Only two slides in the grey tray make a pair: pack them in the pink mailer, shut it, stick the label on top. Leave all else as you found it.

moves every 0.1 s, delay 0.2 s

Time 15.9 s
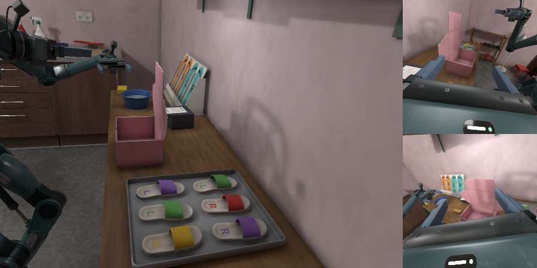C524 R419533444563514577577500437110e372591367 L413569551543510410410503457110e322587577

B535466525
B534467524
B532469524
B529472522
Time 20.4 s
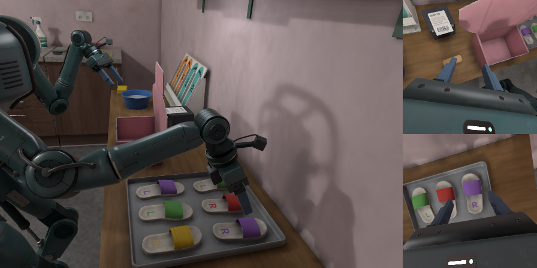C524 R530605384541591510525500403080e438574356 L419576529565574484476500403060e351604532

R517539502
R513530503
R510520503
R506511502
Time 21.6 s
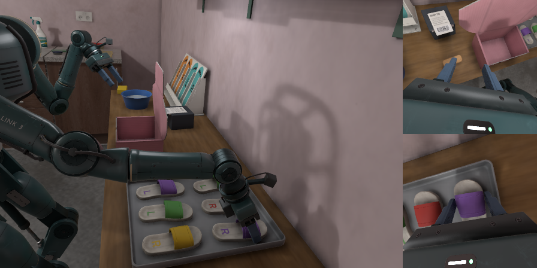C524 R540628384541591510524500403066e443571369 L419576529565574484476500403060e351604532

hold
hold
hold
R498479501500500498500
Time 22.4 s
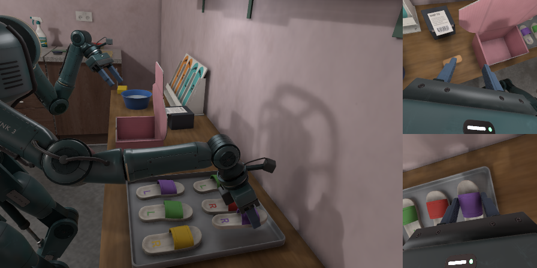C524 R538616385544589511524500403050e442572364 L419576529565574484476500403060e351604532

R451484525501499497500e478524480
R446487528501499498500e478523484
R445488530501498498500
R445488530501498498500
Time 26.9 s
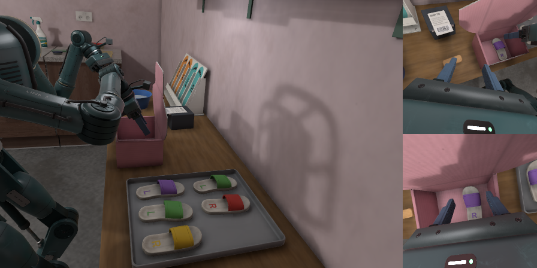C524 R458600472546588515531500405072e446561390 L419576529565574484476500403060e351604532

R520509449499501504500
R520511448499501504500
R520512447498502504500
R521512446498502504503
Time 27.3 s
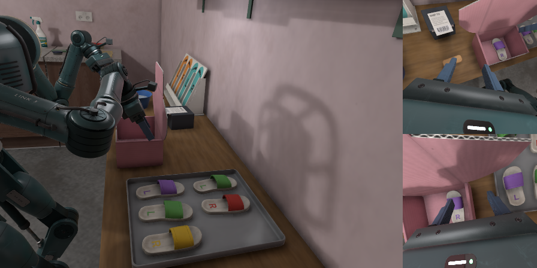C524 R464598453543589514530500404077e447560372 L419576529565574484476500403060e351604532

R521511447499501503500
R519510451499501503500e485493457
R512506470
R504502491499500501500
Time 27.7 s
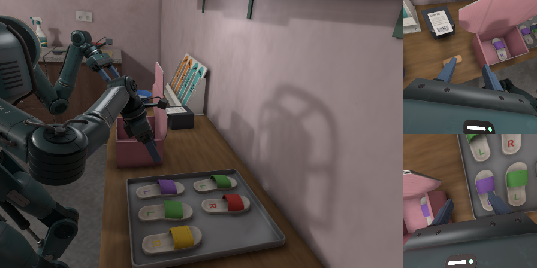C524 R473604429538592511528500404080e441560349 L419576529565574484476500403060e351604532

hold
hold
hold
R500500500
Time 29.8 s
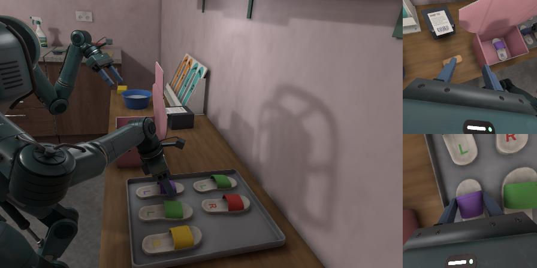C524 R484627422536593510528500404057e438568347 L419576529565574484476500403060e351604532

hold
hold
R494480499501500499500
R487460499501500497500
R482452503501501495500
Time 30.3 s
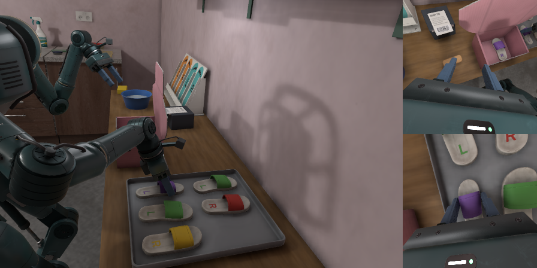C524 R484627422536593510528500404050e438568346 L419576529565574484476500403060e351604532

R478455510502502494500e505486500
R474458518503504493500e509488510
R471462526503504493500
R473470535502503494500
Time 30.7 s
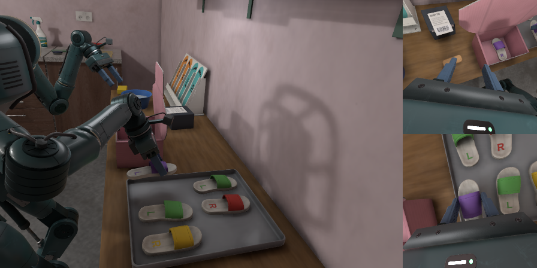C524 R477608424543590512527500404050e438562344 L419576529565574484476500403060e351604532

R476478543501503496500
R479488550500502499500
R481495556500501501500e509497562
R481499559500500502500e506486561
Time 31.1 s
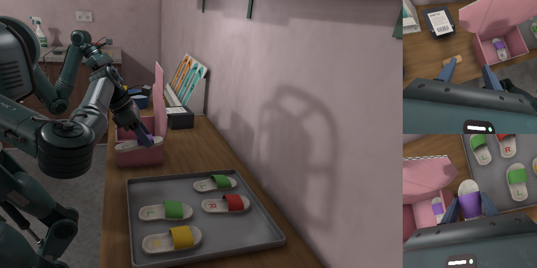C524 R465595439552585512521501402050e445560359 L419576529565574484476500403060e351604532

R482500559500500502500e500487560
R483500559500500502500
R483500558500500502500
R483499559500500502500
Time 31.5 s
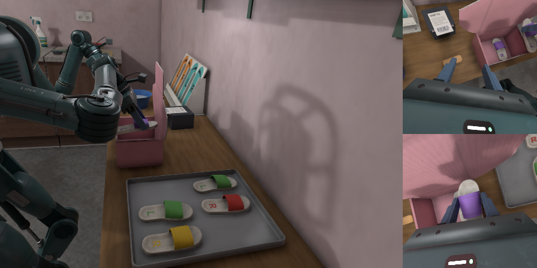C524 R458593465550586511520501402050e448556387 L419576529565574484476500403060e351604532

R484500554
R490500534
R497500511
hold
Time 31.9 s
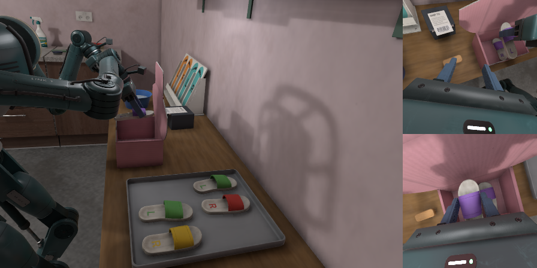C524 R451593490548587509519500402050e441554412 L419576529565574484476500403060e351604532

R501500499500500501500
hold
hold
R505512501500500502500
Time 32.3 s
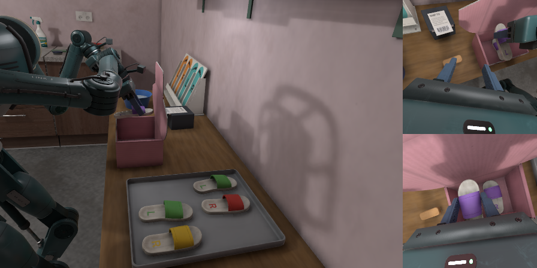C524 R450593493548587510520501402050e440554415 L419576529565574484476500403060e351604532

R509524503499500504500
R508531503498500505500
R503533502499499504500
R500535500500499503500
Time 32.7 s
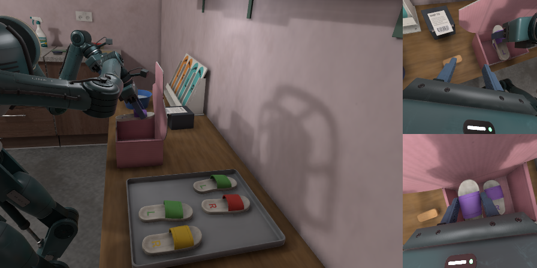C524 R452597494545589510519501402050e439556415 L419576529565574484476500403060e351604532

R501537500499500503500
R501537500499500503500
R499535500499500503500
R499528500
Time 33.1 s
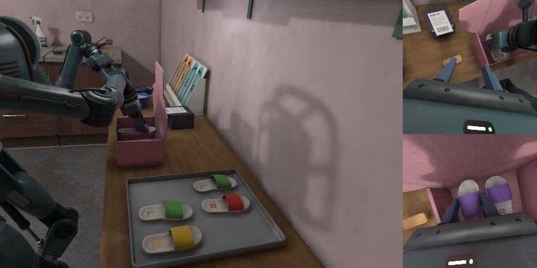C524 R453614494539592508520500402050e437563415 L419576529565574484476500403060e351604532

R500519500500500501522
R500510500
hold
hold
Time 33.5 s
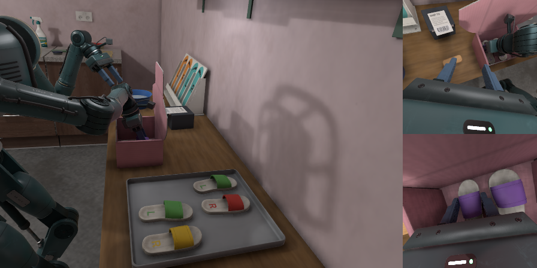C524 R453627494536593507520500402053e435568415 L419576529565574484476500403060e351604532

hold
hold
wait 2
R499477500
R498454499
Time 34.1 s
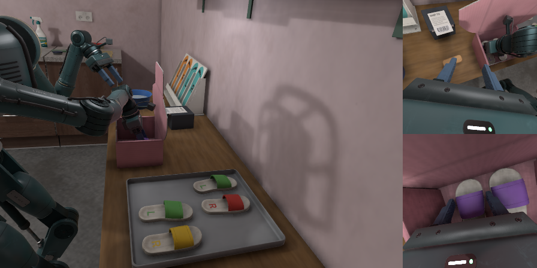C524 R453627494536593507520500402072e434569415 L419576529565574484476500403060e351604532

R497446499500500499500
R496449499500500498500
R494454498501500495500
R492461497502500493500
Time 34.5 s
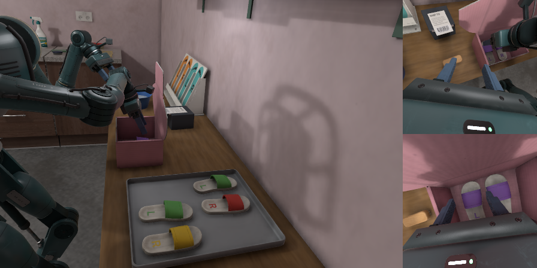C524 R452608494537592508520500402072e438562415 L419576529565574484476500403060e351604532

R495477498502500495500
R499494500
hold
hold
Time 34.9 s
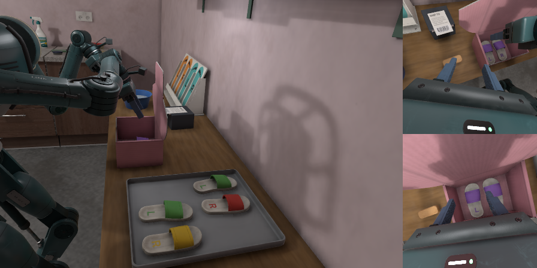C524 R450595493544589510520501402072e440554415 L419576529565574484476500403060e351604532

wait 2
B498502500
B492508500
B484515500
B476522500
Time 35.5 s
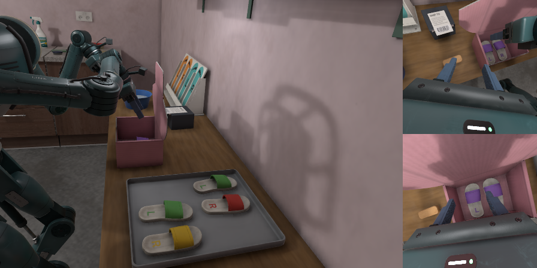C524 R450595493544589510520501402072e440554415 L419576529565574484476500403060e351604532

B471528500
B468531500
B468530500
B470528500
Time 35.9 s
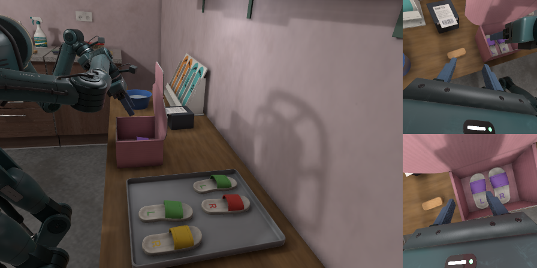C524 R440595498544589510520501402072e428554421 L409576534565574484476500403060e339604538

B475524500
B482518500
B489510500
hold
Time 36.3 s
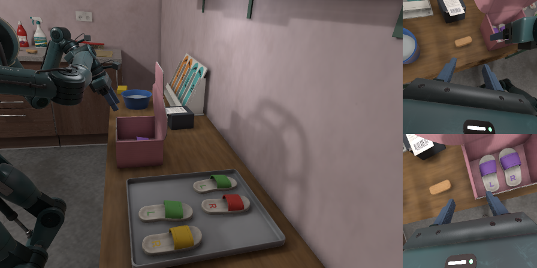C524 R422595509544589510520501402072e412554430 L391576545565574484476500403060e323604547

hold
hold
hold
hold
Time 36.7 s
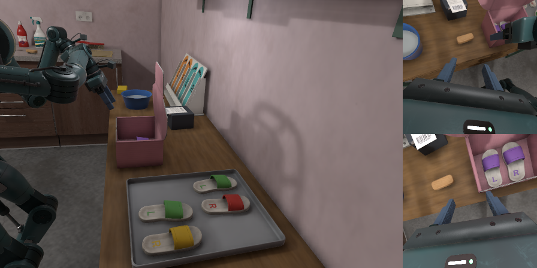C524 R418595510544589510520501402072e409554432 L388576546565574484476500403060e320604549

hold
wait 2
L501499500501500499500
L504497501502501498500
L507495502503502497500
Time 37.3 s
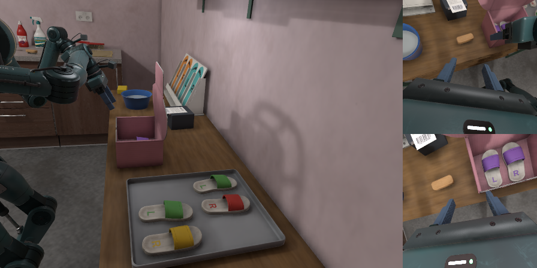C524 R419595510544589510520501402072e409554432 L388576546565574484476500403060e320604549

L509493503504502495500
L512490503506503493500
L515488504508504491500
L517485505509504490500e501496505
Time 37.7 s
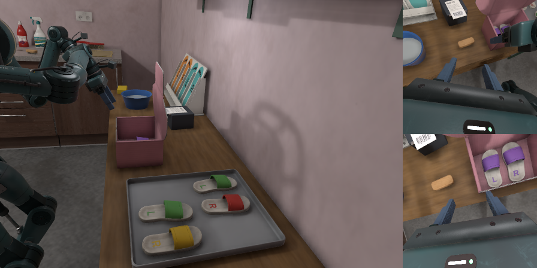C524 R419595510544589510520501402072e409554432 L390574547568571486474506404060e321603550

L519482505511504489500e501495507
L520478506514505487500e503495507
L522476506516505486500e504495506
L523472507517505485500e505494506
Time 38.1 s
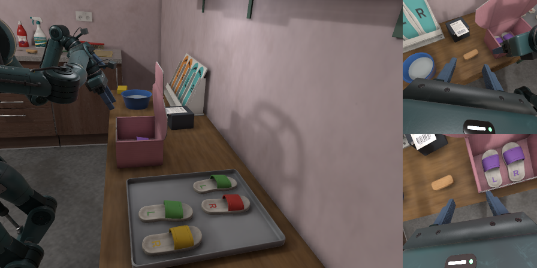C524 R419595510544589510520501402072e409554432 L398567549578562490470523408060e322601552

L523468507520505484500e505494507
L522466506522505483500e504494507
L521464506524504482500e503493508
L519462505525504482500e502493508
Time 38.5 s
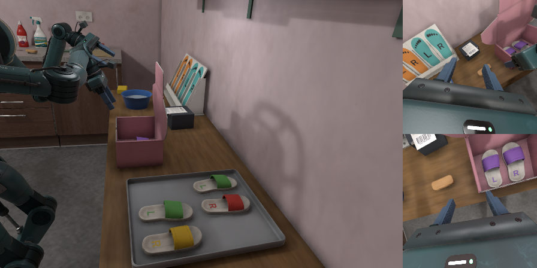C524 R419595510544589510520501402072e409554432 L408555551590544498472553420060e324599555

L518460504527503482500e502492508
L516461502528502482500e500492508
L513464501528501482500e497493508
L510466500528501482500e495493508
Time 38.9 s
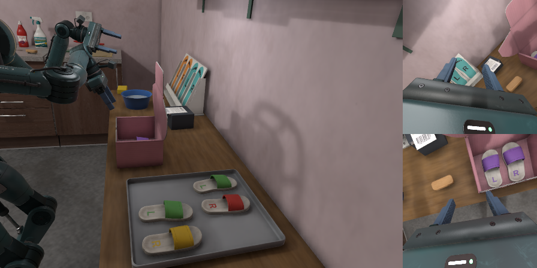C524 R419595510544589510520501402072e409554432 L417538553599516503488585449060e326595559

L508470499527500483500e492493508
L506476499526500484500e489493507
L504483499524500485500e486494507
L502490500521500486500e483494507
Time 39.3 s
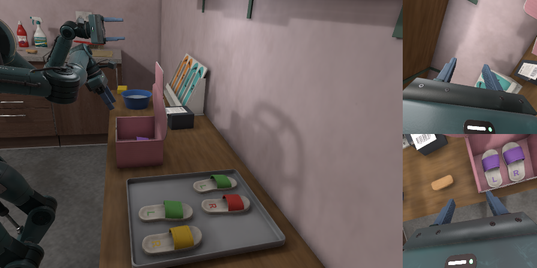C524 R419595510544589510520501402072e409554432 L422523553599487503513598489060e324591563

L500496500519500487500e480494507
L498501501518500487500
L496504502517501487500
L493506501517501487500
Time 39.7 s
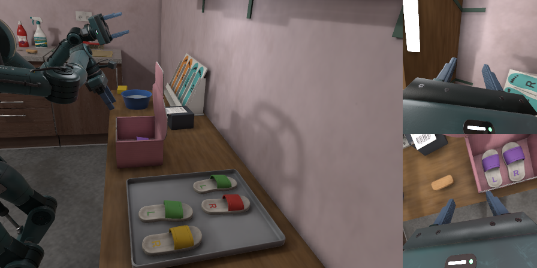C524 R419595510544589510520501402072e409554432 L423518553594467496533593518060e317588566

L490505499517500486500
L486501496519500484500
L483497492522500482500
L479494485525500480500e491486508
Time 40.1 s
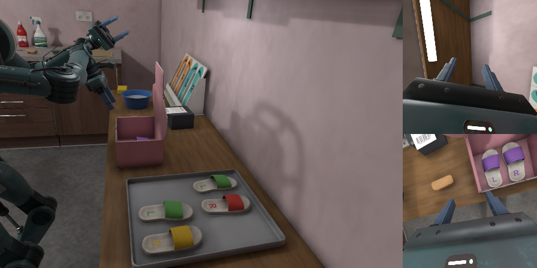C524 R419595510544589510520501402072e409554432 L420521553584449483553573542060e308584569

L475492476529501477500e495485508
L472493468533503475500e501486508
L469498460538505473500e505487508
L468507455542506472500e508487508
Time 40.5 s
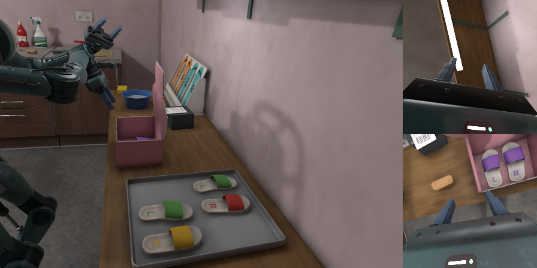C524 R419595510544589510520501402072e409554432 L411519547565435460571533563060e304579573

L469518455544507472500e510487508
L473528461545507473500e510487508
L479536469545506474500e512487507
L486541479543506475500e512488506
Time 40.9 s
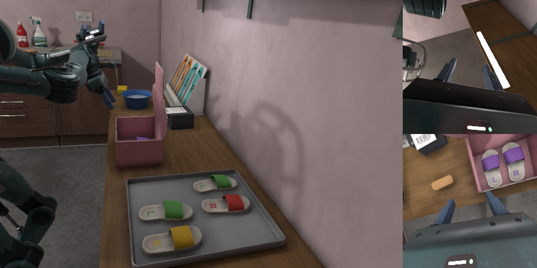C524 R419595510544589510520501402072e409554432 L396522529534451420575462554060e307573576

L491544487542506473500
L497542494540506470500
L503539500539507467500e513487505
L507532504536509467500e512486505
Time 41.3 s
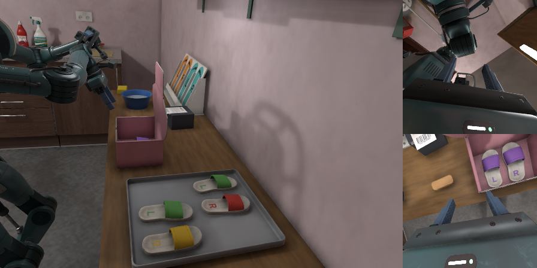C524 R419595510544589510520501402072e409554432 L389540519514502401549413505060e312568579

L509525507533511469500e512487504
L511520509529512471500e511489503
L512516510527512472500e508489503
L512512511525513474500e509490502
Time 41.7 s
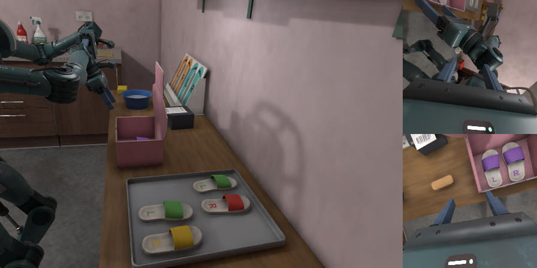C524 R419595510544589510520501402072e409554432 L391554521513542410505409458060e318563580

L511509512523513477500e509491501
L511507512522513480500e506490502
L511504513522513482500e506491502
L510502514521512483500e506492501
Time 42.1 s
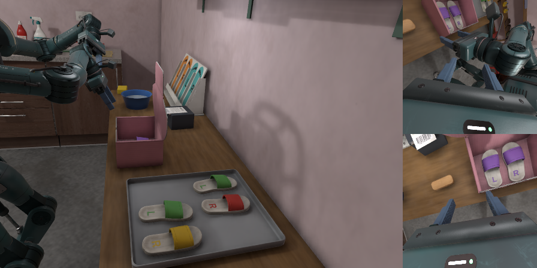C524 R419595510544589510520501402072e409554432 L397561526522570432456444430060e321558581

L509501513519511486500e504493501
L509500512517511488500e504492501
L508499511516510489500e503492501
L507498511514508491500e502494501
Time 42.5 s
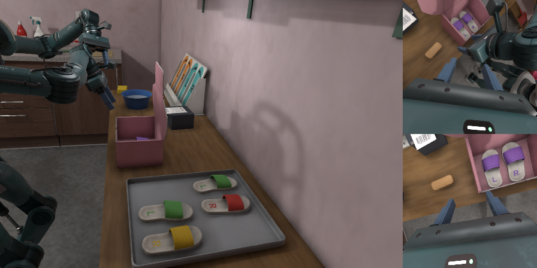C524 R419595510544589510520501402072e409554432 L401562532530582450432482429060e324555582

L506497510513507493500e502495501
L505498508511507494500
L504498506509506495500
L503498505507504496500
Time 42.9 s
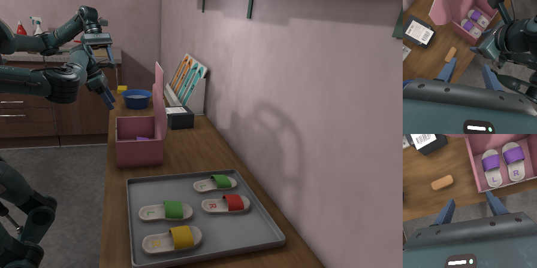C524 R419595510544589510520501402072e409554432 L405561537536586464422507438060e325552582

L502499504504502498500
L501500503502501499500
L501500501
hold
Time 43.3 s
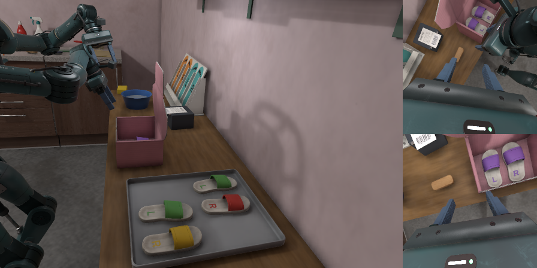C524 R419595510544589510520501402072e409554432 L406561539539587471419518445060e326551582

L500500500500500500500
hold
R501499499500499500495 L500500500500500500490
R512495486499491499500 L508501499501502500500
R525489470497481498490 L517503499502504501500
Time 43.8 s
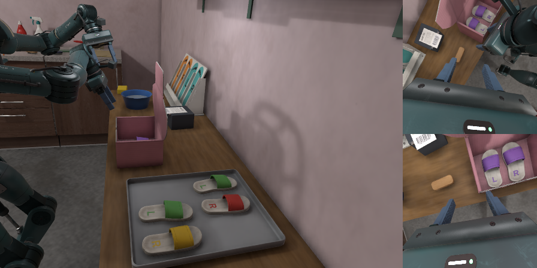C524 R419595510544589510520501402072e409554432 L406561540540587471418519446060e326551582

R533485461496475498500 L523505498503504501500
R533485461496474498485 L523505499502504501490
R532485462496474498500 L522504500502505500500
R532485461495474498486 L522504499503505500500
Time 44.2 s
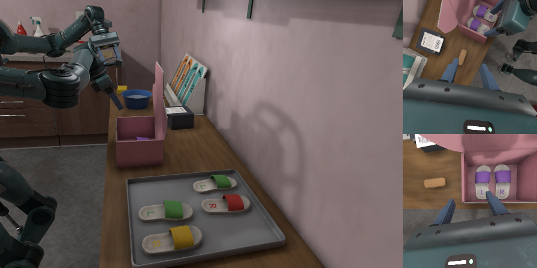C524 R429590497542589519548496412070e415551416 L414562539537588472415520451046e334553580

R533485460495474497500 L522505499503504501500
R532486460496474497494 L522505499502504501500
R532486460496474498500 L522505499502505500500
R532486461495475498495 L522504499502505500490
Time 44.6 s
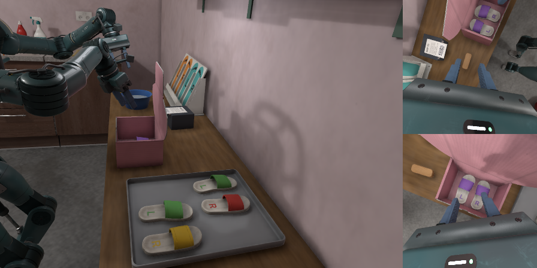C524 R441584481536589527575489435052e419547392 L422564539534590472412520457040e344553576

R532485461495475497500 L522504500502504501500
R532485460496474497495 L523505500503504501500
R532486460496474497500 L523505499503505500500
R532486459495474497494 L522504499502505500500
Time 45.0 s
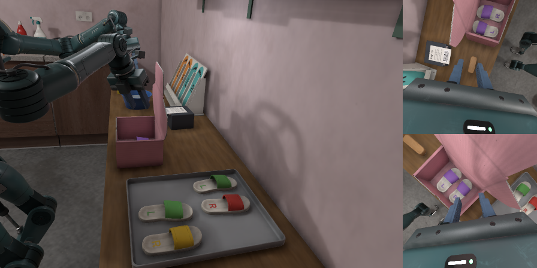C524 R457577461525590535595483474037e416544375 L434566538531591472409520465030e353553571

R531486459495474497500 L522504500502504500500
R530487461496474497500 L521505500503504500500
R520491473497482498500 L514503499
R507497491 L505501500500501500500
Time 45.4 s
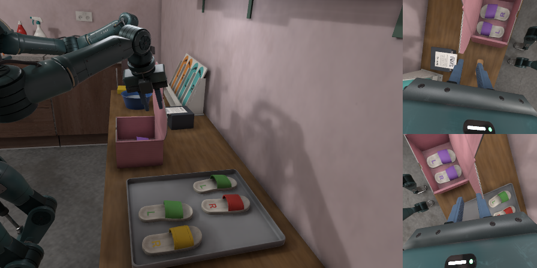C524 R470571442514592537597480514030e414541368 L444568538528592473406521472030e361551565

L500500501
hold
hold
R500500500
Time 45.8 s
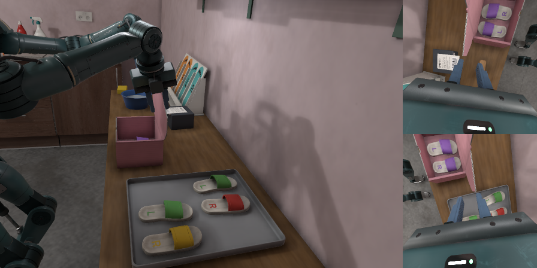C524 R474569437511592537595479525030e414540369 L446569538528592473406521474030e364550563

R503503502499500503500 L504503500500500503500
R510511506497500510500 L513510500498500510500
R514518509495500515500 L519516499496500515500
R510520510496500512500 L516519497496500513500
R504519509498500507500 L510519495498500508500
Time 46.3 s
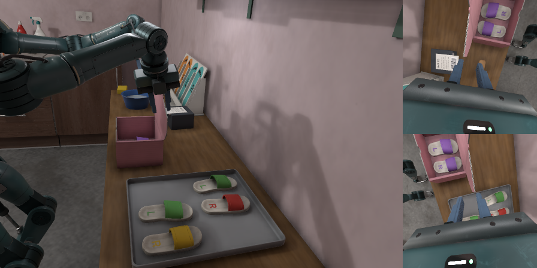C524 R476571438504594535596486525030e416539375 L448570537521594472404514474030e369548559

R501519507499500503500 L505519494
R500517506499500501470 L503517494500499500470
R499511503 L501511497
hold
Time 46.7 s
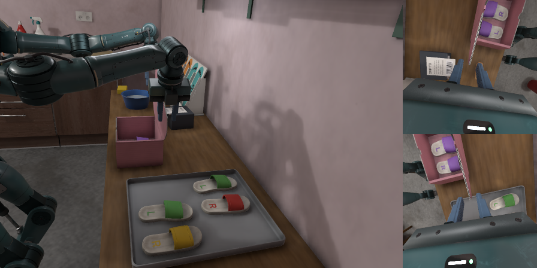C524 R478580442492594532597500526030e419540388 L454579535508595469403500474030e377546549

hold
hold
hold
hold
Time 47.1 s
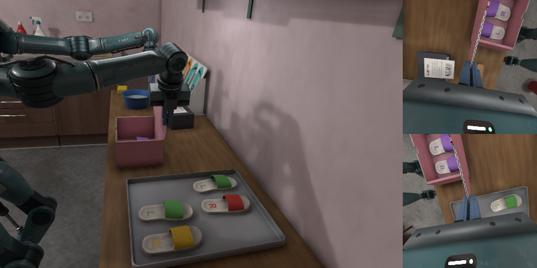C524 R478583443491595531597500525003e419541388 L454581535509595469404500473003e376548550

hold
R497499499500505500500 L497500499500496500500
R493499498500510500500 L493500498500490500500
R489500498501516500500 L489500495500484500500
R485500498501521500500 L487499494500479500500
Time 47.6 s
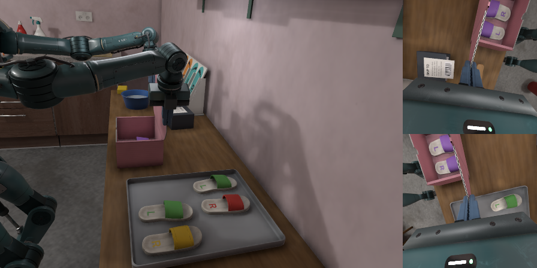C524 R478582443492595531597500522002e419541387 L453581534510595469404500471002e376548551

R483499500501523501500 L486499491499477500500
R483500501500524501500 L486499490499476501500
R482500503500525501500 L487500488499475501500
R483500504500525501500 L488500487499475500500
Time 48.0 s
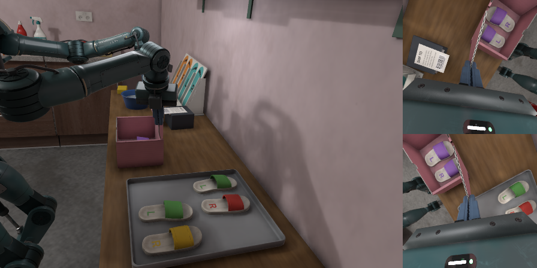C524 R472582442503595532600499494002e416544374 L448581532519595474417501444002e368554558

R484500506500525501500 L490499486499475500500
R484500508500525501500 L491499485499475501500
R485500509500525501500 L493499484499475500500
R486500510500525501500 L494500483499475500500
